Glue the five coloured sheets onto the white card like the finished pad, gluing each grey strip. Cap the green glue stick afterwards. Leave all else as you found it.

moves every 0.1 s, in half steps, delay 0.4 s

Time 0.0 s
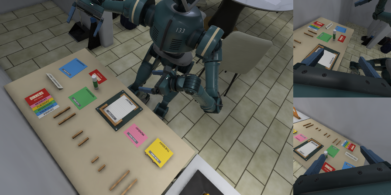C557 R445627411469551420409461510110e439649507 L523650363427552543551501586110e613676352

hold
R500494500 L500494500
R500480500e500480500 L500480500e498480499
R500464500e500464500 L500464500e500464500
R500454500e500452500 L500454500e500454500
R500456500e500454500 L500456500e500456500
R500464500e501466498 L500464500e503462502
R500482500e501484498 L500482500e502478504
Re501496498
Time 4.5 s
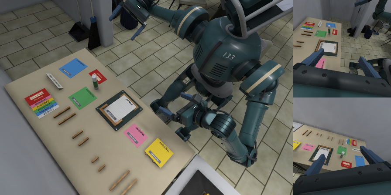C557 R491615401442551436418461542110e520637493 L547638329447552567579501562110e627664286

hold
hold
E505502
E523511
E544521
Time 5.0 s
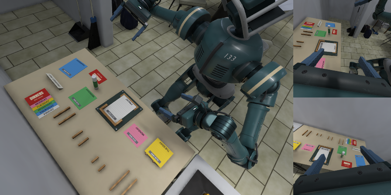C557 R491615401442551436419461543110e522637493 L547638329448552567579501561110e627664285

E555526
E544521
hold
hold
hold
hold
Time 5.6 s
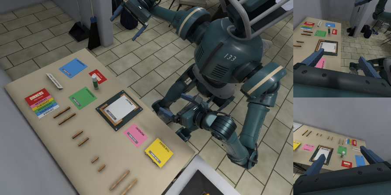C557 R492615401442551436419461543110e522637493 L547638329448552567579501561110e627664285

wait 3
L499500502
L499496506504500502500
L498492514510500502500e508498497
L498486521516502504500e511496494
L495482526520502504500e514496493
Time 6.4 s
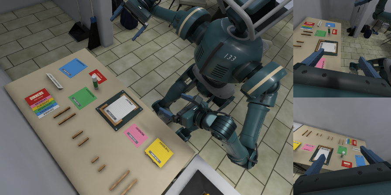C557 R492615401442551436419461543110e522637493 L547638329448552567579501561110e627664285

L495476533526500505500e516496494
L496470535531498504500e520496493
L496468535538498503500e523494492
L495464533543496501500e525494491
L493460527548494499500e527494492
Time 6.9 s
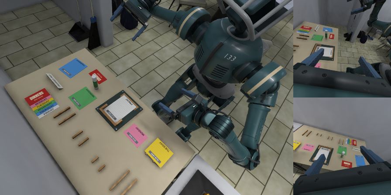C557 R492615401442551436419461543110e522637493 L546635334447542574580495560110e629663284

L490458518552492496500e530492491
L486462507555488493500e533490490
L481468494559482488500e534492493
L476474479561478485500e534492493
L474484465560474482500e534488493
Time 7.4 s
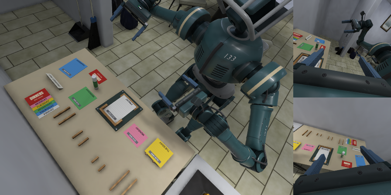C557 R492615401442551436419461543110e522637493 L544625343443511582577473557110e635662282

L470498453559472479500e534488493
L471514442556468476500e533488494
L470530433553466473500e530488495
L474544428551464472500
L479556426545462471500
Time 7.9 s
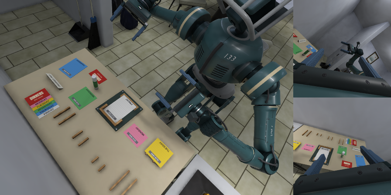C557 R492615401442551436419461543110e522637493 L539618338428478566561434545110e643659279

L489564430539464471500
L496566433534466471500e523488497
L502566440529468473500e520494500
L507562449523472477500e518492499
L509552458519478482500e513490499
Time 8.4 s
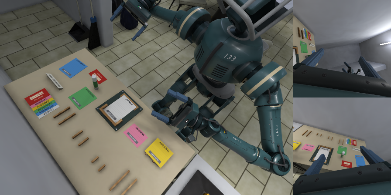C557 R492615401442551436419461543110e522637493 L532628322408476531532408524110e652655278

L509542469513482484500
L507530479509488489500
L505516489504494495500
hold
hold
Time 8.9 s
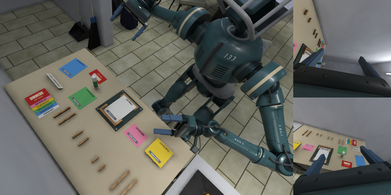C557 R492615401442551436419461543110e522637493 L533646306400496499504400503110e657652277

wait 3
R503500497500498500500
R510502487500492500500
R519502476498482499500e500500500
R528502466496474498500e500502500
R535500458494468498500e497500497
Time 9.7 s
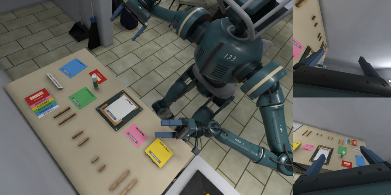C557 R492615401442551436419461543110e522637493 L534649304400500494500400500110e658652277

R547496451492462499500e496498494
R558492445487456499500e496500494
R566486443482452497500e495504491
R572476444476450494500e494502493
R575464447470450494500e494498493
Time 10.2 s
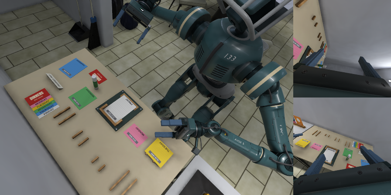C557 R498616394455550426412463528110e521637492 L534649304400500494500400500110e658652277

R574450453464454493500e494498493
R564438462456458490500e495498491
R552426470452464486500e493500491
R531418478447476482500e494502493
R504414484445488476500e494500493
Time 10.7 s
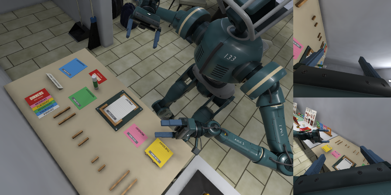C557 R516611379494535407406467494110e520636491 L534649304400500494500400500110e658652277

R476418490446500473500e494498493
R447426492451512468500e492500492
R419444496458524465500e493498491
R395468496468534462500e492498488
R377498498480544461500e493498491
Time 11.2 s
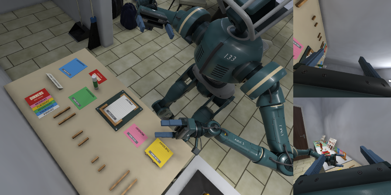C557 R527591372522489403405475481110e518636489 L534649304400500494500400500110e658652277

R368530498492550457500e493498495
R369562501507554457500e493496491
R376590506520552458500e495496496
R389614511531550459500e495494496
R406632516539546460500e494492493
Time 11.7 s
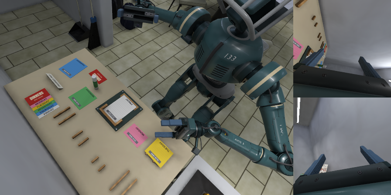C557 R504579370490454412401504510110e516635487 L534649304400500494500400500110e658652278

R430640522547540461500e493496491
R451640529551532463500
R468638534552524466500
R484628539551518467500
R499614539549514471500
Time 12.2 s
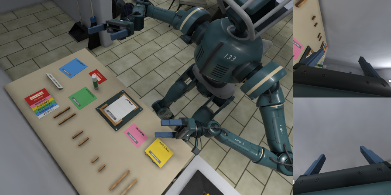C557 R473604371438486423423530557110e515634485 L534649304400500494500400500110e658652277

R508598538544510473500
R513582536538506477500
R514564532532502481500
R513548525524502484500
R510532517518502488500
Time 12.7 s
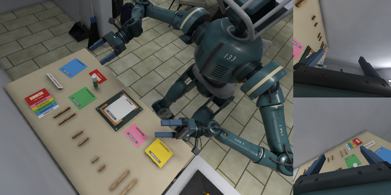C557 R465639380426539445446516583110e514633484 L534649304400500494500400500110e658652277

R505518509509500493500
R501506503
hold
hold
R497508497500500500478
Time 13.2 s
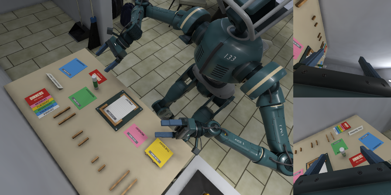C557 R468655387433563461450501587110e513634483 L534649304400500494500400500110e658652277

R494520493500500500460
R490534487500500500462e495508487
R486544483500500500460e494512484
R483550480
R484550480
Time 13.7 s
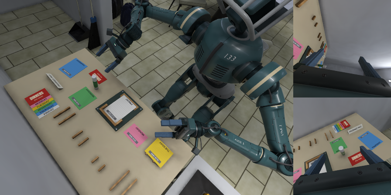C557 R468657388434564461450500587104e513634483 L534649304400500494500400500110e658652277

R488538486
R493526491
R495512496 L500500500
hold
hold
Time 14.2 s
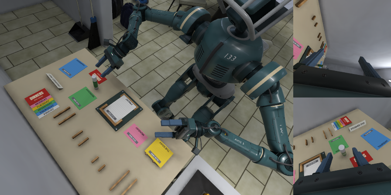C557 R465668383434564462450500587059e512638479 L534649304400500494500400500110e658652278

hold
R500500500
R500500500502500501500
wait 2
R494504498
R489508495
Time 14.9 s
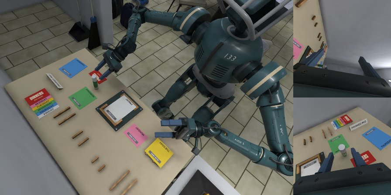C557 R463672382434564461450500587055e512640478 L534649304400500494500400500110e658652278

R482514490
R479516489
R479518489
R481518490
R486514492
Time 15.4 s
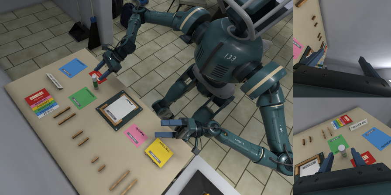C557 R462673381434565462450499587055e511640477 L534649304400500494500400500110e658652278

R493508497
hold
R498500499
R498500499500500500460
R500500500500500500460
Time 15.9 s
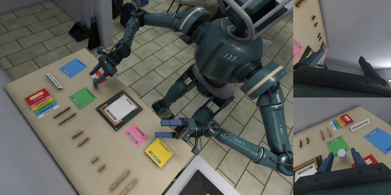C557 R457677378434565462450499587055e510642473 L534649304400500494500400500110e658652278

R500500500500500500460
R500500500500500500460
R500500500500500500466
hold
hold
